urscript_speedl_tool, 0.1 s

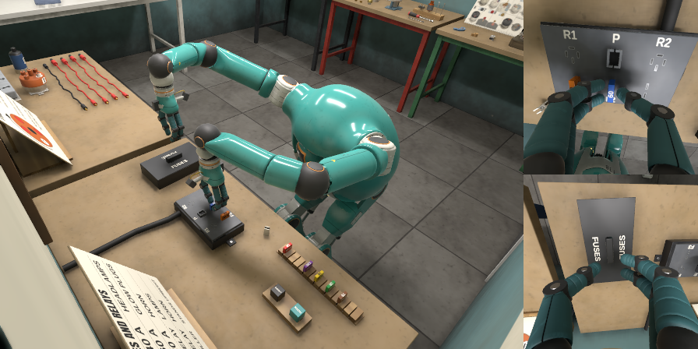R -266 690 995, 5 100 -6, 70 -8 -71, 27, tips 0 -23 146, 12 22 147, -12 22 147. L -101 776 764, 5 100 -6, -68 8 73, 16, tips 0 17 145, 12 -16 146, -12 -16 147. Base. Camera 1641, 4 65 76, 100 -6 0

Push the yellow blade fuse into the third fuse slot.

speedl(in_tool([0.000, 0.000, 0.000, 0.00, 0.00, 0.00]), a=5) # right
rq_move(200) # right
set_thumb([0.000, 0.000, 0.000]) # right
set_index([0.000, 0.000, 0.000]) # right
set_middle([0.000, 0.000, 0.000]) # right
speedl(in_tool([-0.013, -0.072, -0.081, 0.00, 0.00, 0.00]), a=5) # left
rq_move(222) # left
set_thumb([0.000, 0.000, 0.000]) # left
set_index([0.000, 0.000, 0.000]) # left
set_middle([0.000, 0.000, 0.000]) # left
set_base([0.000, 0.000, 0.00])
